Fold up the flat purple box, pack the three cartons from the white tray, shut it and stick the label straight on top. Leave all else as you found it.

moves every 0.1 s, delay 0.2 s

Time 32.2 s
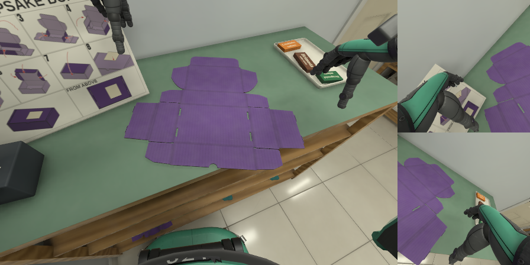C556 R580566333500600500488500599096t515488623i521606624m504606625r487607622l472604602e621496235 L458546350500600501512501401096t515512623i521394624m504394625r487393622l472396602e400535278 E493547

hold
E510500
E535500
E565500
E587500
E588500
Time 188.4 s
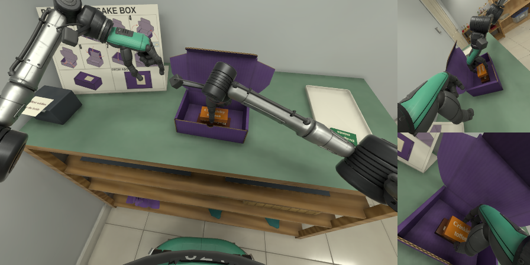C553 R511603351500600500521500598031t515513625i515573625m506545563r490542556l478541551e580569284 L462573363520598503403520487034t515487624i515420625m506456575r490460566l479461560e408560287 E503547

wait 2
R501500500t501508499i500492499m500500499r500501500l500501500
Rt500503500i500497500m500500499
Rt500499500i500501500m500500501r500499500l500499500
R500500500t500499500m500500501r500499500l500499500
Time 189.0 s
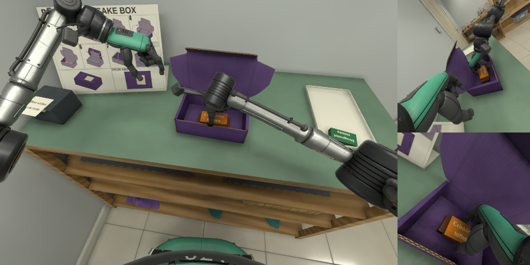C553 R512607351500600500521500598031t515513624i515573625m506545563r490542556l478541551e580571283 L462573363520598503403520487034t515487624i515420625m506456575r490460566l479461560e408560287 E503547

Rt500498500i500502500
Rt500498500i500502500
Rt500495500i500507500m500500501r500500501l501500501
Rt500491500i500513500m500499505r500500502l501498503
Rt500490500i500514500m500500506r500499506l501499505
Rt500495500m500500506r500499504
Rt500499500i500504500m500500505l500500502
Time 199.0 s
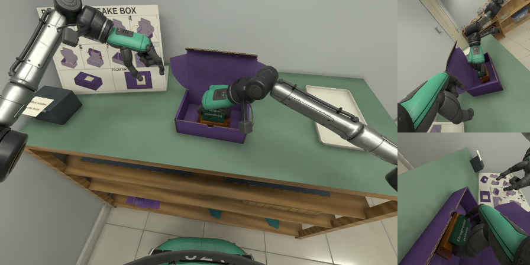C553 R512603350507593537402500520048t515504624i515589625m506545563r490543555l478542550e597565277 L462573363520598503403520487034t515487624i515420625m506456575r490460566l479461560e408560287 E503547

Rt500499500i500501500
Rt500498500i500502500
Rt500498500i500502500
Rt500495500i500506500m500499502r500499501l500499501
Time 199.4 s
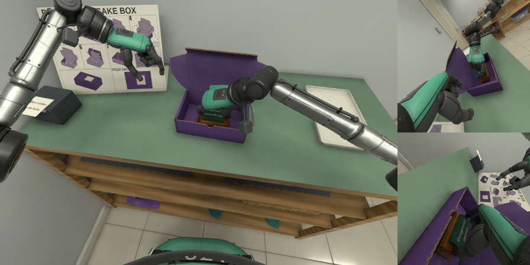C553 R512603350507593537402500520051t515502624i515591625m506545563r490543555l478542550e597565276 L462573363520598503403520487034t515487624i515420625m506456575r490460566l479461560e408560287 E503547

Rm500499505r500499502l501497503
Rt500497500m500500506r500498506l500499504
Rm500500506r500499504l501498504
Rm500500505r500499506l501499505
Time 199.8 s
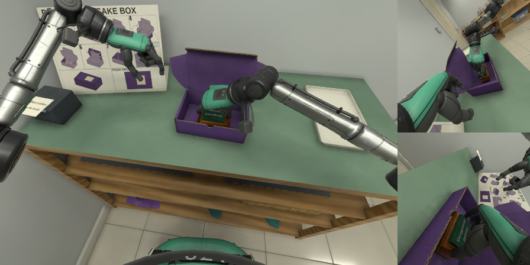C553 R512603350507593537402500520058t515497624i515597625m506544566r490542557l478540552e597565276 L462573363520598503403520487034t515487624i515420625m506456575r490460566l479461560e408560287 E503547

Rm500499504r500499505
Rm500499503r500499503l500501503
Rr500500502l500500502
R500499499m500500501
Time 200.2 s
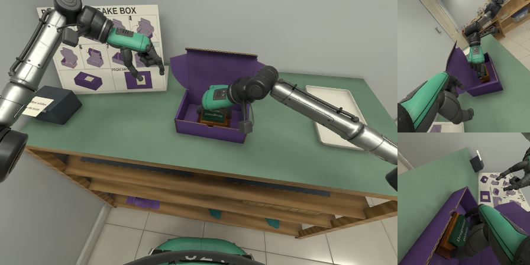C553 R512603350507593537402500520059t515497624i515597625m506544573r490540564l479539558e597565276 L462573363520598503403520487034t515487624i515420625m506456575r490460566l479461560e408560287 E503547

R500494499r500500501
R500487499
R500483499
R499482499
R499483498
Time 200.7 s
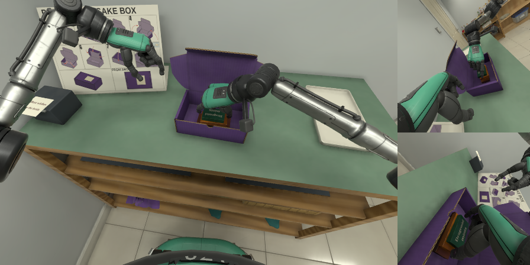C553 R512601350507593537402500520058t515497624i515597625m506543574r490540566l479539560e597564277 L462573363520598503403520487034t515487624i515420625m506456575r490460566l479461560e408560287 E503547

R499486498
hold
R501497500
hold
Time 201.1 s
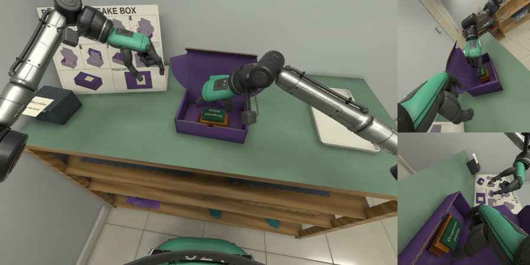C553 R511594349507593537402500520058t515497624i515597625m506543574r490540566l479539560e597562278 L462573363520598503403520487034t515487624i515420625m506456575r490460566l479461560e408560287 E503547

hold
R501494491499505502500t500504500i500496500 L501501505494493499500t500497500i500503500
R503489482498511504500t500509500i500491500 L501503509487486498500t500495500i500505500
R505492481497517506500t500513500i500487500 L501503511484483497500i500505500
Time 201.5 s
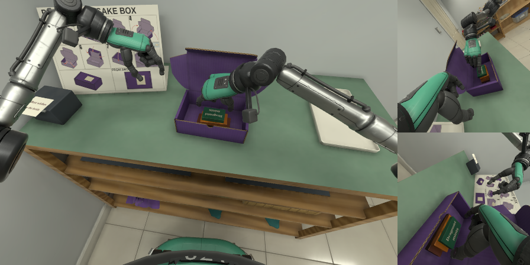C553 R512593350507593537402500520058t515497624i515597625m506543574r490540566l479539560e598562278 L462573363520598503403520487034t515487624i515420625m506456575r490460566l479461560e408560287 E503547

R505497484496522507500t500512500i500487500 L501503511484482497500t500498500
R505500487496525508500t500512500i500487500 L501504512484482498500t500491499i501510499m500500498r500500498l500500498
R505500488496526509500t500509500i500495500 L501504512484482498500t500500501i500501500m501500500r500499500l501500500
R506500488496526509500t500502500i500496500 L501504512484481497500t500494499i500507499m500500499r500500499l500500499
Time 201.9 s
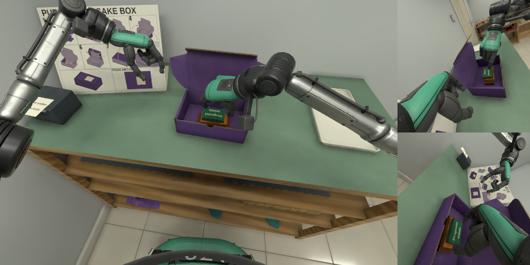C553 R513590342508595531410493543039t515509624i515583625m506543574r490540566l479539560e601563273 L463574367525596487410519461027t515482624i515424625m506456574r490460566l479461560e410559290 E503547

R506500487496525509500t500502500 L501504511484481497500t500503500i500496500m500500501r500500501l500500501
R506500487495525509500t500500499i500497500e500508493 L500504511484482498500t500502500
R506500487495526509500t501508499i501491499m500500498r500500498l500501499e498508495 L500504511484482498500
R506500488496526508500t500501500i500499500m500501500r500500501l501500500 L501504511484482497500
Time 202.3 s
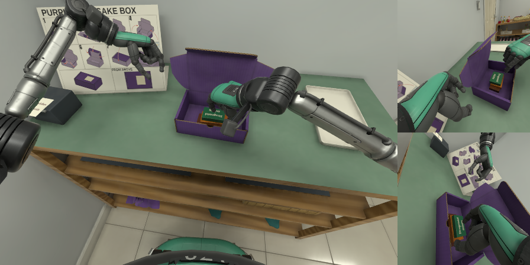C553 R516591337505597523434486574028t515516624i515576625m506543574r490540566l479539560e603567268 L464576371535589472425509434020t515478624i515430625m506456573r490460565l479461559e413558292 E503547

R505503488496525508500i500502500m500500501r500500501 L500505511484482497500
R504515490496520507500t499498501r500500501l500500501 L500505511484481498500
R503527492497514505500 L503505510484482498500
R502531496499507502500 L512507507487485498500
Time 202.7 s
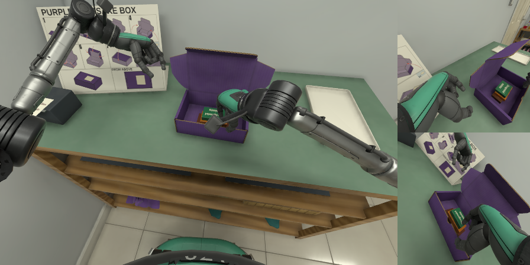C553 R518591331500599516469485594024t515519624i515573625m506544574r490540566l479539560e601572266 L464577376548579463445493416025t515481624i515425625m506456574r490460566l478461560e416557294 E503547

R501528499 L522508503490488499500e506503501
R500522500 L528508500494493499500e506504500
R500516499500500500500 L526506497
R500511499 L516505497
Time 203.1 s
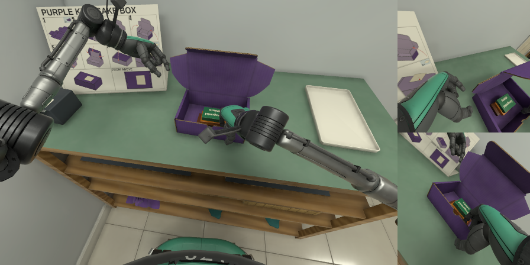C553 R519603329497599514482486597025t515519625i515574625m506543575r490540566l478539560e601576261 L470580379559570460465477409025t515481624i515425625m506456574r490460566l478461560e419557295 E503547

hold
Rm500500503
hold
Rm500500504
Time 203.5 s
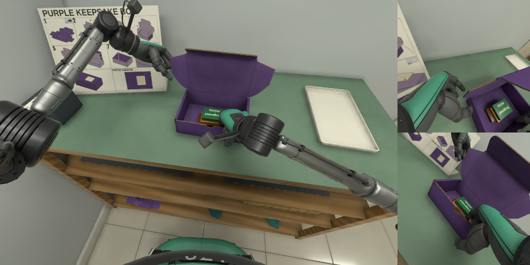C553 R519605330497599516482484597025t515519625i515574625m506544571r490540566l478539560e601577260 L477582379560569460467476409025t515481624i515425625m506456574r490460566l478461560e420559295 E503547

R500510498
Rm500500505 L500499501
L500499502
Rm499500506
hold
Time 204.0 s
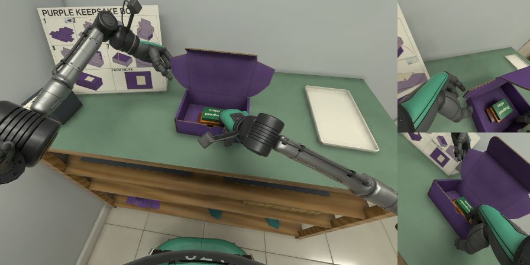C553 R519605330497599516482484597026t515519625i515574625m507544571r490540566l478539560e601577260 L477582379560569460467476409025t515481624i515425625m506456574r490460566l478461560e420558295 E503547

Rm499499506
Rm500499507
R500511499 L499501494500499500500
R500513499m500499507 L498501480500498500500
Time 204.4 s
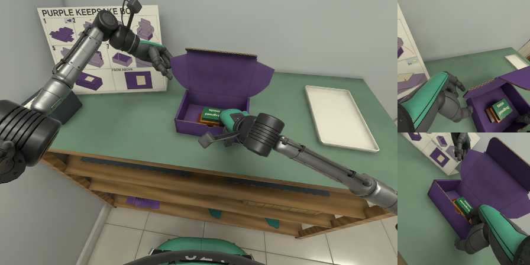C553 R519605330497599516482484597025t515519625i516574625m506544572r490540566l478539560e601577260 L477582379560569460467476409025t515481624i515425625m506456574r490460566l478461560e420558295 E503547

Rm500500508 L499503470500494500500
Rm500500508 L503503466499490500500
L510503469499487500500
Rm500501508 L517501478499485500500i500503501
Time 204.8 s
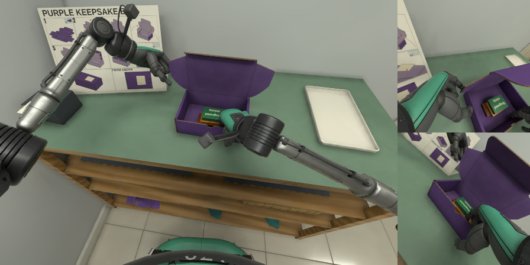C553 R519605330497599516482483597025t515519625i516575625m506542573r490540566l478539560e601577260 L477582370563569465473476407026t515481624i515423625m506456574r490460566l478461560e413564289 E503547

L522500487499483500500
L524499492499483500500
R500514499m499501508 L524498496499483500500i501504500
L525498500499483500500
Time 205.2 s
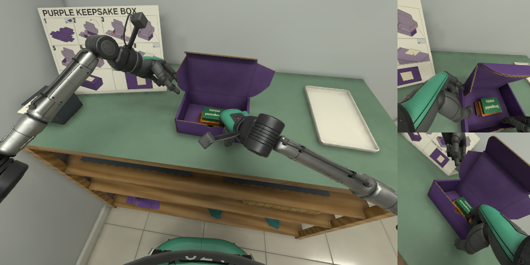C553 R519605330497599516482483597025t515519625i515574625m507542573r490540566l478539560e601577260 L483582362569570480497476403026t515481624i514423626m506456574r490460566l478461560e405569280 E503547

L525498505500482499500
L526499509500482499500i501504499
Rm500502508 L524500512500482500500i501504499
L522501514500483500500
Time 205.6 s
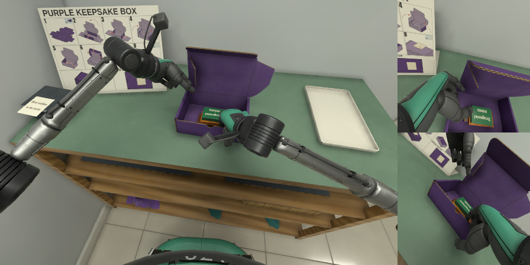C553 R519605330497599517482483597025t515519625i516575625m506542573r490540566l478539560e601577260 L493581362572569499522476406025t515481624i515425626m506456574r490460566l478461560e408572280 E503547

L516501513500487500500i501501500
L509501509i501499500
L503501505i500498501
Rm499501508
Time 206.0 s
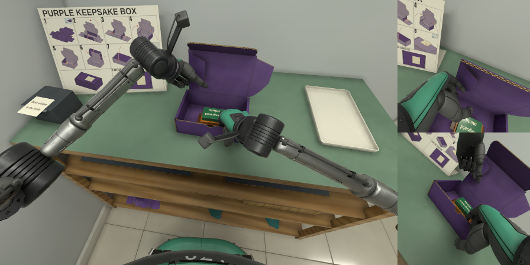C552 R519605330497599517482483597025t515519625i515575625m507543574r490540566l478539560e601577261 L500581367571569514542475412024t515481624i515429625m506456574r490460566l478461560e417574284 E503547

Li500497501
L499501496
L496500483i500496500e488501492
L493501473501501502500e481502488
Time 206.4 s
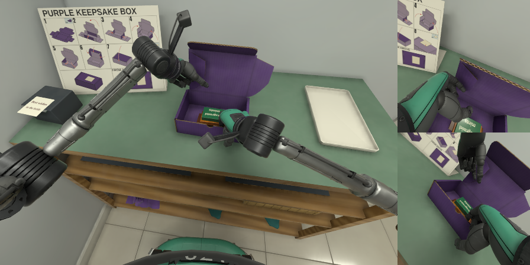C552 R519605330497599517482483597025t515519625i516575625m506543574r490540566l478539560e601577261 L500581367571569515542476412024t515481624i516428626m506456574r490460566l478461560e418574285 E503547

Rm500501507 L493501467502504503500e479502485
R500506499 L494503470503509507500
R499492500 L496503479505514511500
R502476501e502491509 L499505486507518513500i500501500
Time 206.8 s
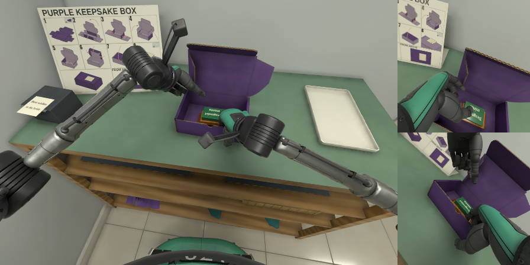C553 R519605330497599516482483597025t515519625i516575625m506543574r490540566l478539560e601577260 L498581354569571514539479410026t515481624i515424626m506456574r490460566l478461560e411575280 E503547

R508462501500498501500m500500502e508484509 L500504489508519514500
R523463499502493501500m500500498 L500504489508519514500
R543474498503487501500m500500497 L501504489507519514500
R557483498504483502500 L501504489507518514500
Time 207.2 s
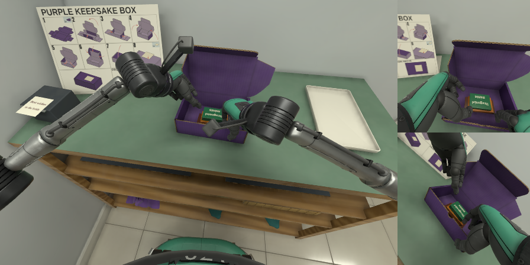C553 R522593329496599515480485597025t515519625i516575625m506543581r490540566l478539560e602574262 L497583347556583506518495402025t515481624i515425626m506456574r490460566l478461560e406572277 E503547

R562487499504481502500m500499498 L501505489508518514500
R559487505501486506500m500499498 L500505490508518513500
R552487515496494511500m500500498 L500505490508518513500
R540489523491503515500 L500506490508518514500
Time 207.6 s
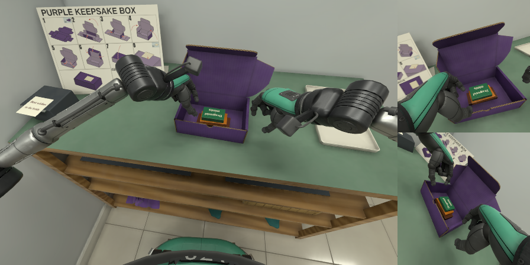C553 R545586329490598519458479588025t515519625i516575625m506543577r490540566l478539560e622554245 L496586343538592503490507401025t515481624i515425626m506456574r490460566l478461560e402568278 E503547

R525493526487510517500m500500499 L500506490507518514500
R515496526485513517500m500500499 L501507490507518513500
R510497525484514516500 L501511489507518513500
R509497524484514515500 L500518491506515511500e496496499
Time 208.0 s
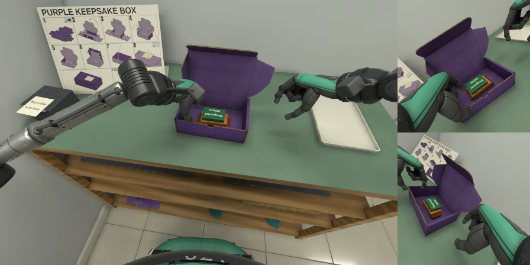C553 R559582338468595506468484593025t515519625i516575625m506543575r490540566l478539560e627543239 L496588338520598506462513408025t515481624i515425626m506456574r490460566l478461560e401565279 E503547

R508498523484515515500 L499528495504509507500e497502495
R508499523484515515500 L499531498e499507493
R508499523485514515500 L500527499
R503500524486513514500 L501520499
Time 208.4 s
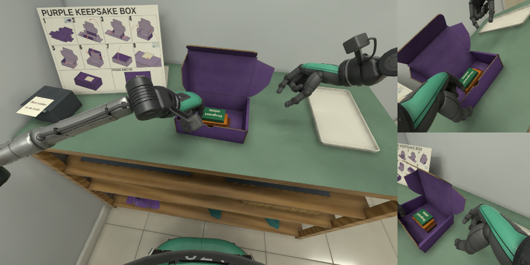C553 R562581348447585493491503600025t515519625i516575625m506543575r490540566l478539560e622551248 L495598335507599511444513418025t515481624i515425626m506456574r490460566l478461560e400564278 E503547

R492503524488512512500 L501515500
R481505520491508508500 L500512499500500500500
R475507514496504503500
R478506509e493503510 L499510498m500499504
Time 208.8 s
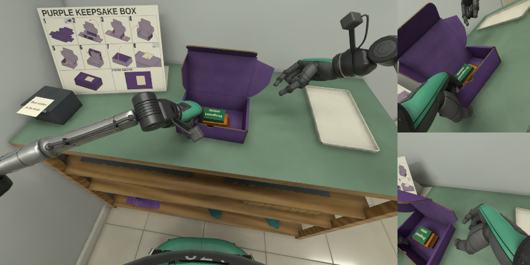C553 R560581358430570488506522597025t515519625i516575625m506543575r490540566l478539560e617557258 L496604336508599512445515418025t515481624i515425626m506456571r490460566l478461560e400567276 E503547

R489504504
hold
hold
Lm500500505
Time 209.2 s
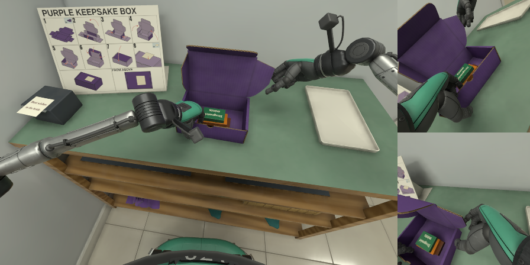C553 R553583361429569488508524597025t515519625i516575625m506543575r490540566l478539560e613558263 L496604336508599513444515418026t515481624i515425626m506455570r490460566l478461560e400568276 E503547

Lm499500506
R500500502
Lm500501507
Lm500501507
R500501501 Lm500501508
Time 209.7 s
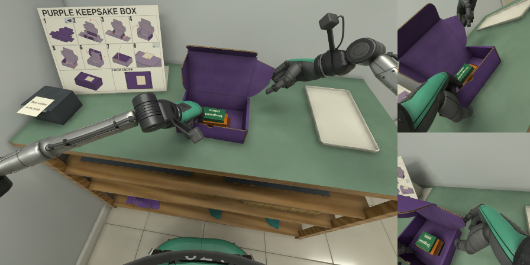C553 R553583361429569489508524597025t515519625i516575625m506543575r490540566l478539560e613558263 L496604336508599513444515418026t515481624i515425626m506455570r490460566l478461560e400568276 E503547

Lm500501509
Lm500501509
R497501494500501501500 L499512499m500501510
R491501482500503501500 L499514499
R485502475499506500500 Lm499499509
R479502474499510500500
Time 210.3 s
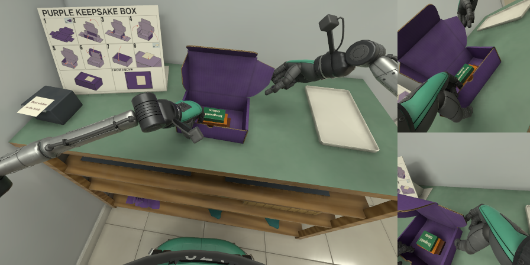C553 R552583359428569490509524597025t515519625i515575625m506543575r490540566l478539560e614558262 L496604336508599513444516418024t515481624i515425626m507458573r490460566l478461560e400567276 E503547

R475502480499513500500 L499514499
R474501490499515500500i500497500 Lm500498510
R475499499500516501500i500496501 Lm500497510
R476498504500517501500
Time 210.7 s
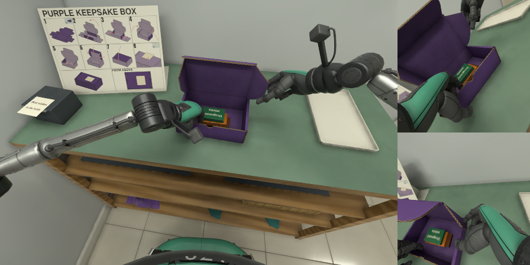C552 R544583350428570502526524594027t515519625i515577625m506543575r490540566l478539560e618557255 L495604336508599514444516418024t515481624i515425626m506459572r490460566l478461560e400568277 E503547

R477498508499517501500i501495500
R477498511500517501500i502494499 Lm500497510
R479499515500517500500i502494499 Lm500496510
R481499518500517500500i502495500
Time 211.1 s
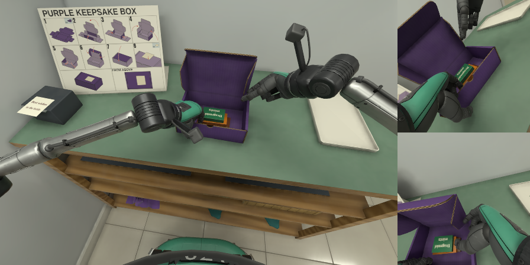C553 R535582352431569520548524584026t515519625i514577626m506543574r490540566l478539560e614561258 L495604336508599514444516418024t515481624i515425626m506458573r490460566l478461560e400568276 E503547

R484501520500517500500e474510525
R487503522500517500500
R491502518500513500500i501500500
R496502510i500502500 Lm499498509
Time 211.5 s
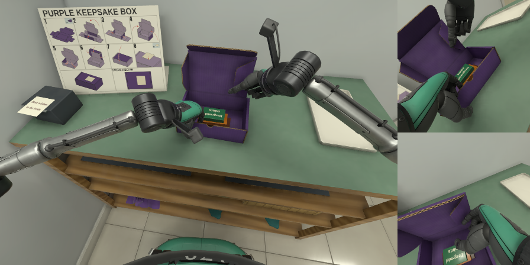C552 R528582359438569537568524569023t515519625i516571625m506543575r490540566l478539560e604567268 L496604336508599514444516418025t515481624i515425626m507457574r490460566l478461560e400568277 E503547

R499502505500502500500i500503500
Ri499504500
Lm499498509
Ri499505500
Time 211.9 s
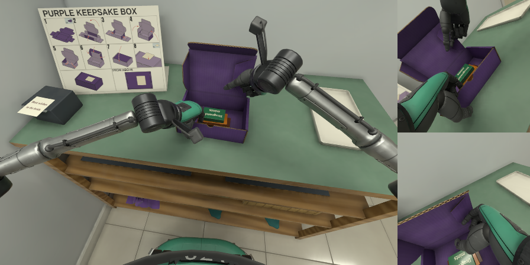C552 R527582362441569543574524563023t515519625i516571625m506543575r490540566l478539560e599569273 L496604336508599514444516418025t515481624i515425626m507457574r490460566l478461560e400568277 E503547

R500501494t500496500i500509500 Lm499498509
R499500479t500491500i500516500
R501498468499498499500t500489499i500519499
R506496464498494496500t500492500i500515499
R517494470497488492500i500509499e528483482
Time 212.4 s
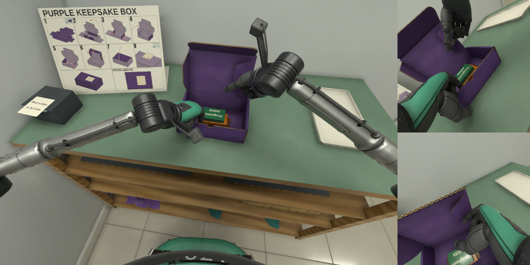C553 R526582358442569543574524563031t515515625i515580625m506543575r490540566l478539560e600569271 L496604336508599514444516418025t515481624i516425626m506457573r490460566l478461560e400568276 E503547

R528492483495482488500i500501500e532473482 Lm500499509
R535491493494478486500i500494501
R537489497494477485500i500493501
R533489500495477485500i500494501
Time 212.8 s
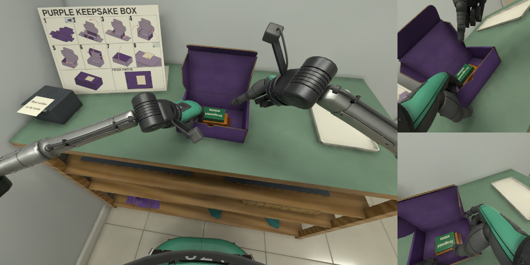C553 R533579345444577531565519573047t515507625i515595624m506543575r490540566l478539560e611563263 L496604336508599514444516418025t515481624i516425626m506457574r490460566l478461560e400568277 E503547

R528488504495477485500
R521487508494477485500
R514486512494477485500
R508484516495477485500
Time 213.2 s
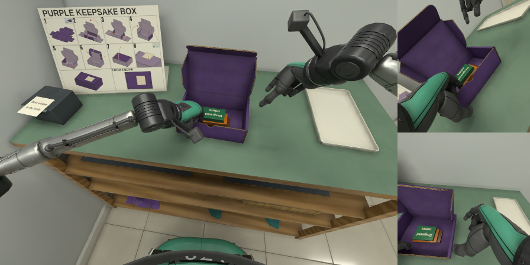C553 R548575343456589507541513590043t515507625i515587625m506543575r490540566l478539560e618553259 L496604336508599514444516418025t515481624i516425626m506457573r490460566l478461560e400568277 E503547

R502483520495478485500
R497482523495478485500
R494482524495477485500
R493482524495477485500
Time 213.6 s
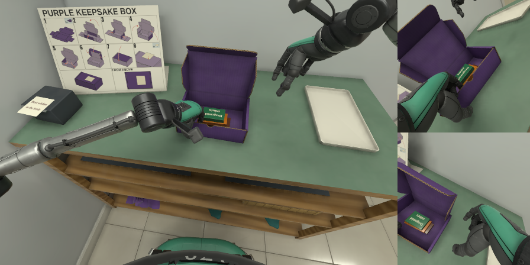C553 R552568348477597488511515598043t515507625i515587626m506543575r490540566l478539560e613549269 L496604336508599514444516418025t515481624i516425626m506457573r490460566l478461560e400568276 E503547

R493482524495478485500
R492483523496478485500
R490485522496477485500
R485489521496477485500
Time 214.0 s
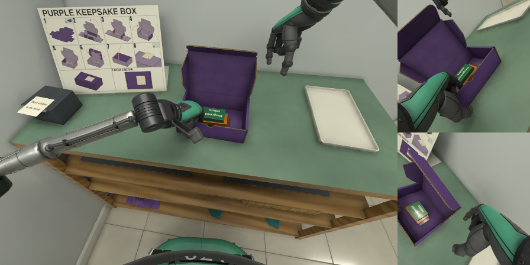C553 R550560357505597476482524595043t515507625i515587626m506543575r490540566l478539560e601542284 L496604336508599514444516418025t515481624i516425626m506457573r490460566l478461560e400568276 E503547

R478493520495477485500
R470499518495478485500
R462504517496478485500
R457508515496477486500
